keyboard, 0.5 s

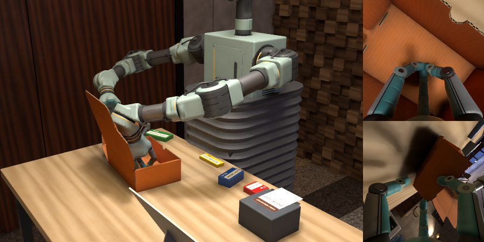R -268 562 1506, 23 55 -81, 28 -83 -48, 65, tips 0 -40 147, 35 20 147, -35 20 147. L -129 641 1298, 20 91 35, 97 -24 5, 0, tips 0 7 147, 7 -2 146, -4 -2 145. Base. Camera 657, 0 34 94, 100 1 0

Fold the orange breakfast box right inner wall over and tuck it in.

R> d22 f2 s38 k1 l1 z12 thumb 0 -6 0 index 5 3 0 middle -6 3 0 L> z15
